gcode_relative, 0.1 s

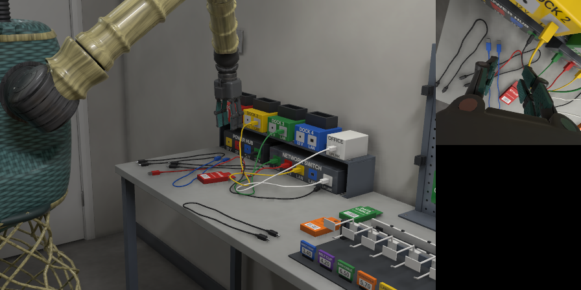R 760 -19 957, 7 2 -100, 23 -97 0, 50. Base. Camera -367 -1544 1413, 56 79 -27, 82 -58 0

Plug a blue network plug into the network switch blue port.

G91 G1 X-0.2 Y8.5 Z-18.7 A0.4 B-0.9 C4.1 S49.5
